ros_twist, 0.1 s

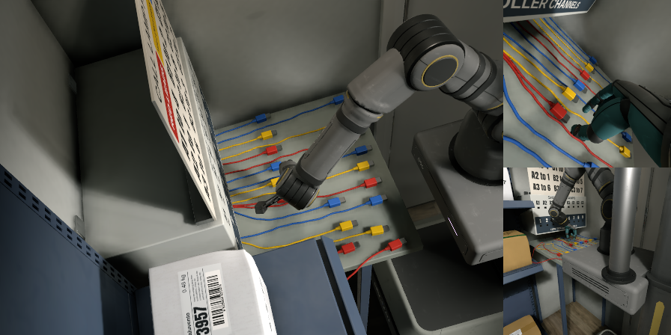R 457 -74 894, -1 0 -100, -10 -100 0, 14, tips 13 20 104, 12 58 105, 5 36 62. Base. Camera 509 484 1883, 2 -55 -84, -96 23 -17

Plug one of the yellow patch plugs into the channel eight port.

twist: {linear: {x: 0.048, y: -0.023, z: -0.006}, angular: {x: -0.01, y: -0.04, z: -0.14}}
gripper: {position: 0.014}
thumb: {thumb_x: 0.000, thumb_y: 0.000, thumb_z: 0.000}
index: {index_x: 0.000, index_y: 0.000, index_z: 0.000}
middle: {middle_x: 0.000, middle_y: 0.000, middle_z: 0.000}
cmd_vel: {linear: {x: 0.000, y: 0.000}, angular: {z: 0.00}}
